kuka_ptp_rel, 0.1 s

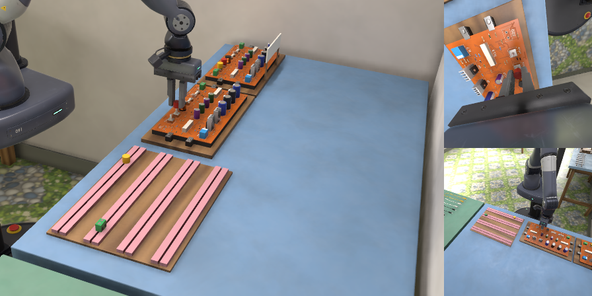R joints -42 44 92 0 45 -59, 387 299 62, -1 0 -100, -98 -20 1, 17. Torso joints 514. Base. Camera 1107 -740 696, -41 75 -52, 85 52 6

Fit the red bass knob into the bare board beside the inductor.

PTP_REL {A1 -0.01, A2 0.19, A3 0.03, A4 0.00, A5 -0.22, A6 0.01}
GRIP(0.0)
